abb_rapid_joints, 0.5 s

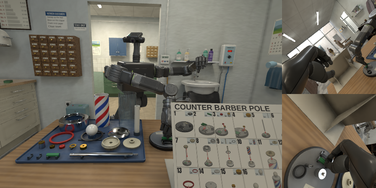R joints 97 12 -109 64 -111 77 -101, 620 -104 53, -20 -10 -98, 91 -40 -14, 0, tips 15 41 124, 17 51 126, 7 43 71, -10 40 62, -21 39 57. L joints 83 89 -58 115 142 -36 -46, 442 269 366, 48 -51 -71, -39 60 -70, 16, tips 15 -31 124, 21 -62 125, 4 -62 126, -12 -62 122, -28 -65 109. Torso joints 251. Base. Camera 1103 -506 397, -87 45 -22, 46 89 2
T_ROB_R: MoveAbsJ [97.1,11.9,-108.7,64.5,-110.7,77.0,-101.5], vmax, fine, tool0;
T_ROB_R: g_MoveTo 0.0;
T_ROB_R: Set_thumb [14.8,40.7,124.2];
T_ROB_R: Set_index [16.8,51.0,125.5];
T_ROB_R: Set_middle [6.5,43.3,71.0];
T_ROB_R: Set_ring [-9.6,40.5,62.5];
T_ROB_R: Set_little [-21.4,39.3,56.5];
T_ROB_L: MoveAbsJ [83.2,89.2,-58.0,114.8,141.6,-36.4,-45.7], vmax, fine, tool0;
T_ROB_L: g_MoveTo 15.7;
T_ROB_L: Set_thumb [15.2,-31.4,124.4];
T_ROB_L: Set_index [20.9,-62.0,125.4];
T_ROB_L: Set_middle [4.1,-62.3,125.7];
T_ROB_L: Set_ring [-12.4,-62.3,121.7];
T_ROB_L: Set_little [-27.7,-65.1,109.4];
Set_torso [250.7];
Set_base [0.0,0.0,0.0];

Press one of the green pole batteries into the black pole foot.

T_ROB_R: MoveAbsJ [95.9,11.6,-109.2,63.9,-111.1,76.1,-101.1], vmax, fine, tool0;
T_ROB_R: Set_thumb [16.5,50.5,121.3];
T_ROB_R: Set_index [18.6,40.2,121.4];
T_ROB_R: Set_middle [6.5,44.4,67.0];
T_ROB_R: Set_ring [-9.6,41.5,59.4];
T_ROB_R: Set_little [-21.3,40.5,54.0];
T_ROB_L: MoveAbsJ [83.3,89.1,-58.0,114.7,141.5,-36.4,-45.6], vmax, fine, tool0;
T_ROB_L: g_MoveTo 15.8;
T_ROB_L: Set_thumb [15.3,-31.4,124.4];
T_ROB_L: Set_index [20.9,-62.5,125.6];
T_ROB_L: Set_middle [4.1,-62.5,125.8];
T_ROB_L: Set_ring [-12.4,-62.2,121.8];
T_ROB_L: Set_little [-27.7,-65.4,109.5];
